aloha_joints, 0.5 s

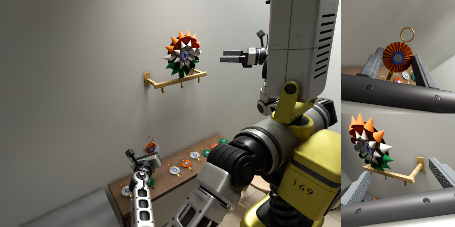R joints 61 25 -4 137 -124 91 26, 417 -126 592, 80 60 -7, 60 -80 -2, 110. L joints -17 54 -2 116 -59 19 -49, 449 236 229, 76 -64 -13, -55 -73 40, 54. Torso joints 460. Camera -161 530 801, 72 -47 -50, -55 -83 -1
[-0.288, 0.936, -0.033, 2.027, -1.036, 0.334, -0.846, 0.49, 1.061, 0.443, -0.076, 2.383, -2.169, 1.594, 0.447, 1.00, 0.460]

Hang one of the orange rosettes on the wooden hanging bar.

[-0.309, 0.764, -0.068, 2.251, -1.156, 0.007, -0.988, 0.46, 1.061, 0.444, -0.077, 2.383, -2.170, 1.594, 0.447, 1.00, 0.460]
